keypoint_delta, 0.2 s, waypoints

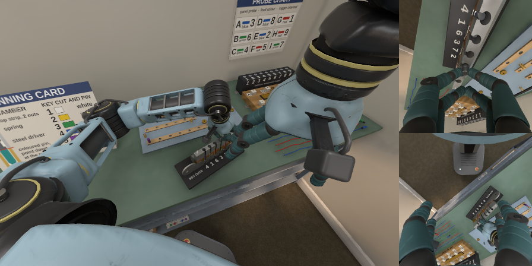R 120 208 122, 0 100 0, -94 0 34, 112, tips 19 -66 131, 19 66 131, -19 66 131, -19 -66 131. L 89 427 352, 21 94 28, -79 0 61, 7, tips 18 11 130, 19 -12 130, -19 -6 128, -19 6 128. Base. Head 20 50. Camera 573, 0 77 64, 100 0 0

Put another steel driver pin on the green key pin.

L500507500506499496495499504t500493497i500511495m500504498r500496498 B500500500
